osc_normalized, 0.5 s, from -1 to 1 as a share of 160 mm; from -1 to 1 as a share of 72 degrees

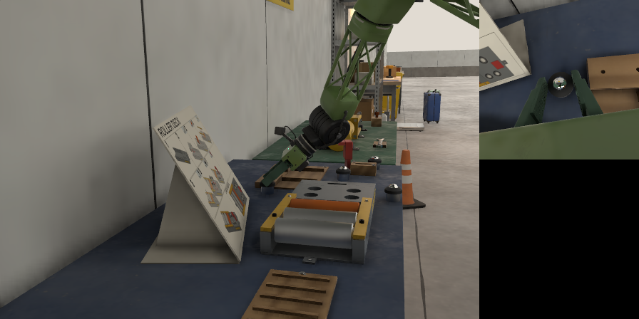R 1043 -89 36, 58 46 -67, 61 -79 0, 43. Base. Camera 130 893 384, 70 -68 -21, -70 -71 -3

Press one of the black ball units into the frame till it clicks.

[-0.396, 0.101, 0.301, 0.006, 0.000, 0.006, 0.32, 0.000, 0.000, 0.000]
